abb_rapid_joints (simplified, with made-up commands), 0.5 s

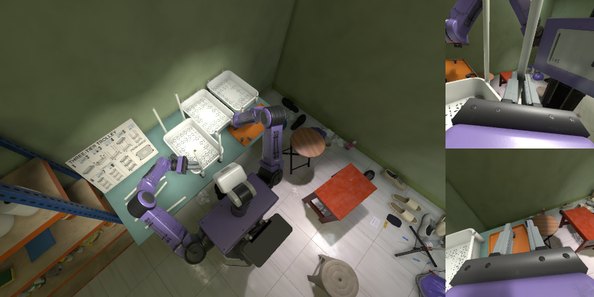R joints 151 24 -12 115 -67 -95 -4, 389 -574 181, -19 -92 -34, -98 20 0, 31. L joints 120 11 32 90 78 -109 82, 384 -28 206, -70 -72 0, -72 70 0, 13. Torso joints 666. Base. Camera -21 129 1259, 34 -28 -90, -67 -74 -2
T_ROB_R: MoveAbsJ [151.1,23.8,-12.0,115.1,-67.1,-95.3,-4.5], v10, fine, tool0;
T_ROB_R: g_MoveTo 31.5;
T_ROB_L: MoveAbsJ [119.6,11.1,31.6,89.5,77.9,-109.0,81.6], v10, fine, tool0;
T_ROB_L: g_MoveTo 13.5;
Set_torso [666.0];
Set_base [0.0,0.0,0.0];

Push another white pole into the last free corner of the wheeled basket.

T_ROB_R: MoveAbsJ [150.9,23.8,-11.9,114.8,-67.0,-95.3,-4.6], v10, fine, tool0;
T_ROB_L: MoveAbsJ [119.0,10.8,31.3,89.0,77.6,-109.0,81.4], v10, fine, tool0;
T_ROB_L: g_MoveTo 0.0;
